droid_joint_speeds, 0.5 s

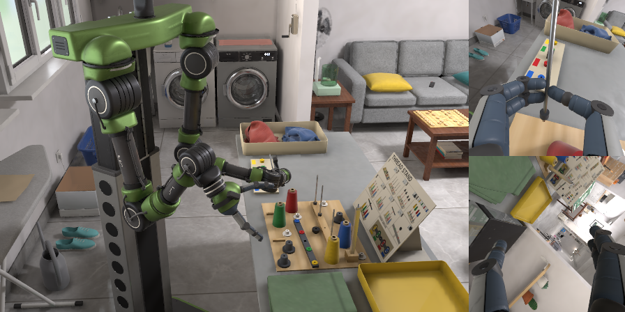R joints 6 5 138 4 -106 -76, 540 -170 1231, 62 61 -49, -20 73 65, 126, tips 0 -75 146, 12 74 147, -12 74 147. L joints 18 -15 94 -77 -68 -151, 262 504 937, -57 68 -46, 73 68 11, 2, tips 0 9 130, 12 -9 130, -12 -9 130. Torso joints 763. Base. Camera 1007 -1124 1932, -45 77 -45, 87 50 0

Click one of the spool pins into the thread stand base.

[0.00, 0.00, 0.00, 0.00, 0.00, 0.00, 0.00, 0.000, 0.000, 0.000, 0.000, 0.000, 0.000, 0.000, 0.000, 0.000, 0.53, -0.04, -0.44, -0.98, 0.52, 0.29, 1.00, 0.000, 0.000, 0.000, 0.000, 0.000, 0.000, 0.000, 0.000, 0.000, 0.000, 0.000, 0.000, 0.000]
